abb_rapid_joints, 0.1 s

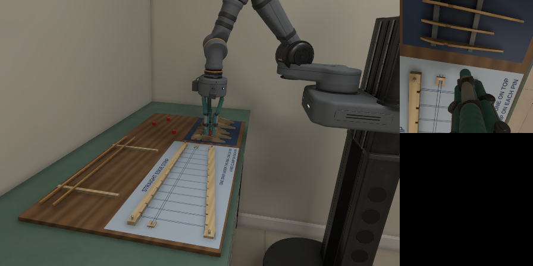R joints 16 -40 32 128 -8 23 56, 484 71 871, 1 -1 -100, -60 -80 0, 14. Torso joints 771. Base. Camera 332 1069 1224, 17 -92 -34, -98 -20 4
MoveAbsJ [16.1,-39.5,31.8,128.2,-7.6,22.5,56.4], vmax, fine, tool0;
g_MoveTo 14.3;
Set_torso [770.7];
Set_base [0.0,0.0,0.0];

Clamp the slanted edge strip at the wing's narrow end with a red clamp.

MoveAbsJ [14.4,-41.6,33.8,128.7,-5.5,20.2,53.8], vmax, fine, tool0;
g_MoveTo 8.1;
Set_base [0.0,0.1,0.0];
